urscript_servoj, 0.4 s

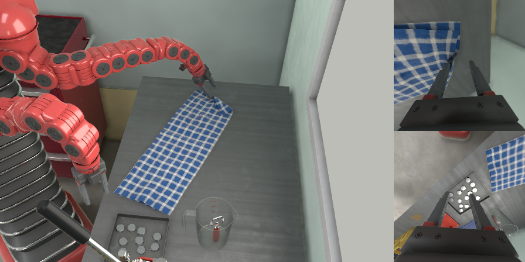R joints -25 36 -3 1 2 -38 30, 643 129 230, 0 -1 -100, -2 100 -1, 49. L joints 46 31 19 -4 5 -17 -61, 316 853 41, 14 44 -89, -46 82 34, 48. Torso joints 729. Camera 1349 -78 1184, -54 45 -71, 63 78 1
servoj([-0.4389, 0.6327, -0.0463, 0.0221, 0.0283, -0.6616, 0.5199]) # right
rq_move(100) # right
servoj([0.8007, 0.5455, 0.3363, -0.0683, 0.0791, -0.2920, -1.0725]) # left
rq_move(102) # left
set_torso([0.729])

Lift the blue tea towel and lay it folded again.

servoj([-0.1125, 0.5990, -0.3029, 0.0518, 0.1614, -0.6462, 0.3427]) # right
rq_move(102) # right
servoj([0.7308, 0.5477, 0.4006, -0.0285, 0.1049, -0.3803, -1.4895]) # left
set_torso([0.730])
